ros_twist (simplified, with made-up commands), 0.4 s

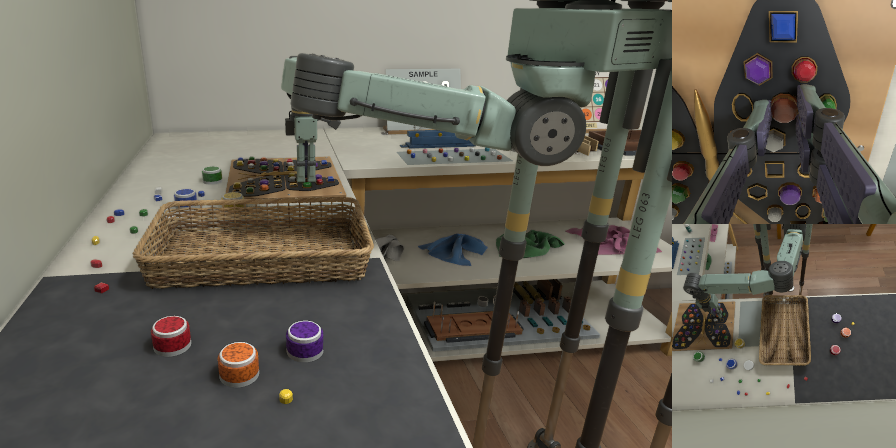R 441 -522 36, 0 0 -100, 28 96 0, 20. Base. Camera 868 635 437, -37 -84 -40, -92 40 0

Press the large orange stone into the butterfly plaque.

twist: {linear: {x: 0.000, y: 0.000, z: 0.001}, angular: {x: 0.00, y: 0.02, z: 0.00}}
gripper: {position: 0.035}
cmd_vel: {linear: {x: 0.000, y: 0.000}, angular: {z: 0.000}}
